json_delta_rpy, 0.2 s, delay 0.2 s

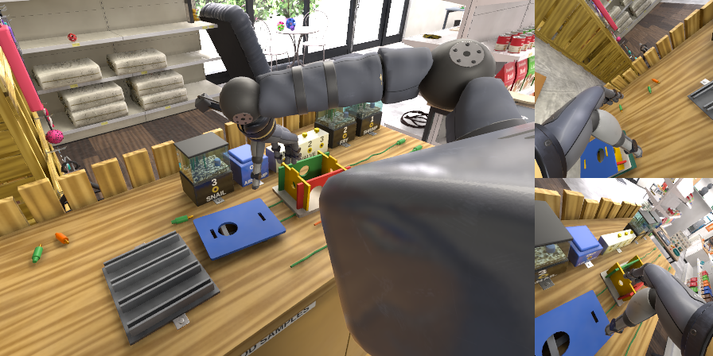R 573 -200 131, 1 0 -100, 42 -91 1, 96, tips 16 -12 123, 21 101 126, 4 106 126, -12 107 122, -27 101 104. L 580 340 250, 0 0 -100, -100 0 0, 96, tips 15 12 123, 21 -106 124, 4 -106 125, -13 -107 122, -28 -104 102. Camera 91 129 501, 69 -46 -56, -57 -82 -3

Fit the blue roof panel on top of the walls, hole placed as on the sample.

{"right": {"position": {"x": -1.5, "y": 13.3, "z": -10.2}, "rotation": {"roll": 0.0, "pitch": 0.2, "yaw": -8.7}}}
